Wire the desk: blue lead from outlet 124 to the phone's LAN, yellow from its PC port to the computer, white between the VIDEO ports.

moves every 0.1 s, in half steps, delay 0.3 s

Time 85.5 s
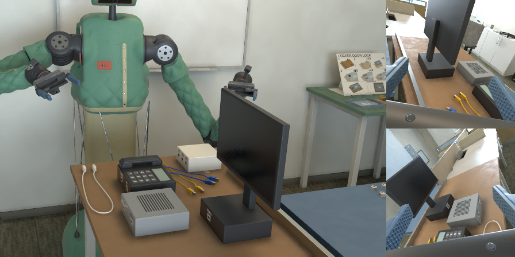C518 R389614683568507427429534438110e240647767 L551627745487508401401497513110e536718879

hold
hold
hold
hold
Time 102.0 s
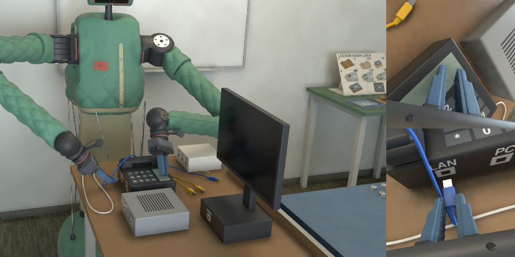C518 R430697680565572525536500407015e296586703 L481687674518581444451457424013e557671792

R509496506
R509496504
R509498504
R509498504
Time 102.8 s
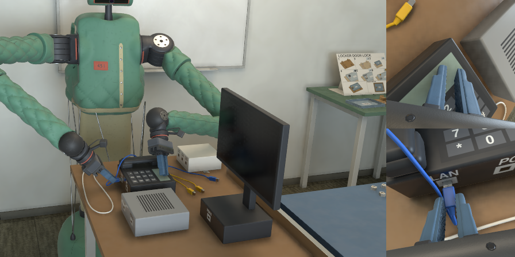C518 R433698681565572525535501406015e299587702 L481687674518581444451458424013e557671792

hold
R507498505
R511498506
R513498505e521500494
R516498507e521502494
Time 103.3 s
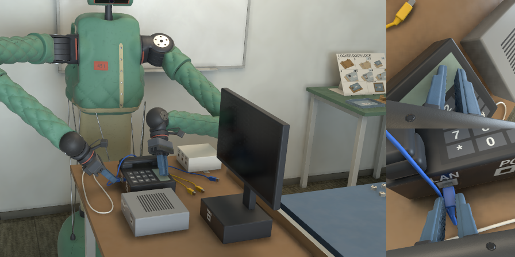C518 R434698681565572525535501406015e299587702 L481687674518581444451458424013e557671792

R518498509e521514492
R518498509e517516492
Re515518493
R511500506
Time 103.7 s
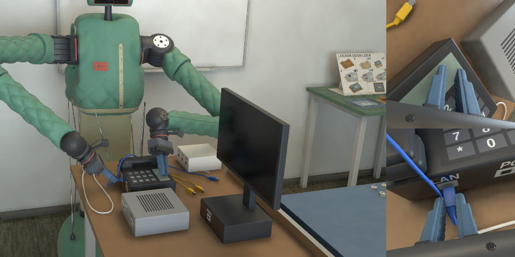C518 R435698682565572525535501406015e301585702 L481687674518581444451458424013e557671792

hold
hold
R507500505
R503500504
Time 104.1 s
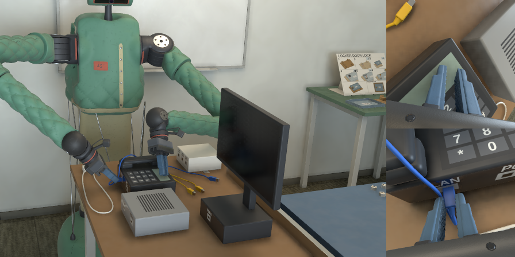C518 R436698682564572525535501406015e302584701 L481687674518581444451458424013e557671792

R500498502
R498498500
R498498500
hold
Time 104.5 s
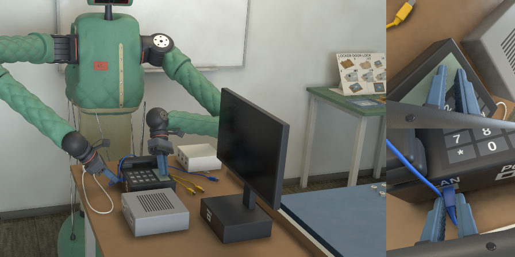C518 R436698682565572525535501406015e302585701 L481687674518581444451458424013e557671792

hold
R498498500498500502517
hold
hold
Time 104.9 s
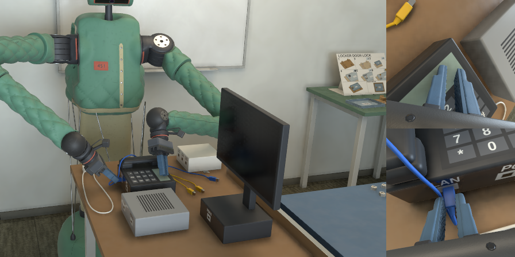C518 R435698682565572525535501406015e301585701 L481687674517581444452457424012e557671792

R498498500500500500500
hold
hold
R498498500
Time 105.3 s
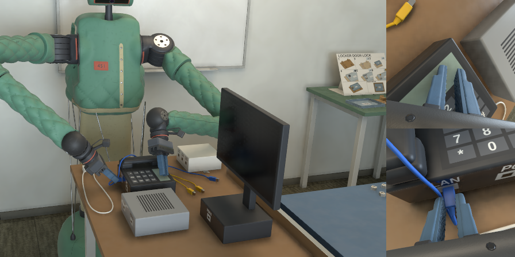C518 R435698682565572525535501406015e301585701 L481687674517581444452457424013e557671792

hold
R496494501 L498506502
R489486498 L498496502
R478472492 L498474502
